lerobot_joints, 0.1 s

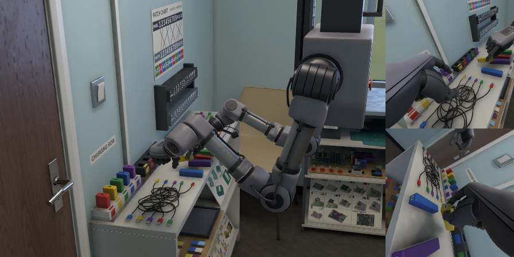R joints 6 3 110 46 -71 -73, 534 -155 71, 51 14 -85, 28 90 32, 0, tips 21 46 123, 23 78 128, 5 34 76, -11 32 67, -26 33 61. L joints 10 -4 122 33 -88 -12, 498 124 154, 7 -40 -91, -86 44 -26, 15, tips 21 -35 124, 25 -95 126, 5 -35 76, -11 -33 67, -26 -32 61. Torso joints 457. Base. Camera -91 1417 785, 34 -88 -34, -93 -36 -3
{"right_j1.pos": 6.2, "right_j2.pos": 3.0, "right_j3.pos": 109.5, "right_j4.pos": 46.2, "right_j5.pos": -71.5, "right_j6.pos": -73.2, "right_grip.pos": 0, "right_thumb_x.pos": 20.7, "right_thumb_y.pos": 45.5, "right_thumb_z.pos": 122.8, "right_index_x.pos": 23.2, "right_index_y.pos": 77.9, "right_index_z.pos": 128.0, "right_middle_x.pos": 5.0, "right_middle_y.pos": 33.9, "right_middle_z.pos": 76.3, "right_ring_x.pos": -10.6, "right_ring_y.pos": 32.3, "right_ring_z.pos": 67.2, "right_little_x.pos": -26.0, "right_little_y.pos": 32.7, "right_little_z.pos": 60.7, "left_j1.pos": 9.7, "left_j2.pos": -3.8, "left_j3.pos": 121.9, "left_j4.pos": 32.6, "left_j5.pos": -88.2, "left_j6.pos": -11.7, "left_grip.pos": 16, "left_thumb_x.pos": 20.8, "left_thumb_y.pos": -34.6, "left_thumb_z.pos": 124.5, "left_index_x.pos": 24.9, "left_index_y.pos": -95.1, "left_index_z.pos": 125.8, "left_middle_x.pos": 5.0, "left_middle_y.pos": -34.5, "left_middle_z.pos": 75.8, "left_ring_x.pos": -10.6, "left_ring_y.pos": -32.7, "left_ring_z.pos": 67.2, "left_little_x.pos": -25.9, "left_little_y.pos": -32.3, "left_little_z.pos": 61.0, "t1.pos": 457.2, "forward.pos": 0.0, "left.pos": 0.0, "turn_left.pos": 0.0}

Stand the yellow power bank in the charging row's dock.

{"right_j1.pos": 8.9, "right_j2.pos": 1.8, "right_j3.pos": 107.3, "right_j4.pos": 44.8, "right_j5.pos": -71.0, "right_j6.pos": -63.6, "right_grip.pos": 0, "right_thumb_x.pos": 24.7, "right_thumb_y.pos": 73.6, "right_thumb_z.pos": 106.6, "right_index_x.pos": 20.6, "right_index_y.pos": 53.3, "right_index_z.pos": 123.4, "right_middle_x.pos": 5.0, "right_middle_y.pos": 33.7, "right_middle_z.pos": 76.7, "right_ring_x.pos": -10.1, "right_ring_y.pos": 31.7, "right_ring_z.pos": 67.9, "right_little_x.pos": -26.3, "right_little_y.pos": 32.7, "right_little_z.pos": 60.8, "left_j1.pos": 9.7, "left_j2.pos": -3.7, "left_j3.pos": 121.8, "left_j4.pos": 32.7, "left_j5.pos": -88.2, "left_j6.pos": -11.7, "left_grip.pos": 16, "left_thumb_x.pos": 21.0, "left_thumb_y.pos": -34.1, "left_thumb_z.pos": 124.7, "left_index_x.pos": 24.7, "left_index_y.pos": -95.0, "left_index_z.pos": 125.9, "left_middle_x.pos": 5.0, "left_middle_y.pos": -34.5, "left_middle_z.pos": 75.9, "left_ring_x.pos": -10.2, "left_ring_y.pos": -32.6, "left_ring_z.pos": 67.5, "left_little_x.pos": -26.1, "left_little_y.pos": -31.9, "left_little_z.pos": 61.8, "t1.pos": 457.2, "forward.pos": 0.0, "left.pos": 0.0, "turn_left.pos": 0.0}
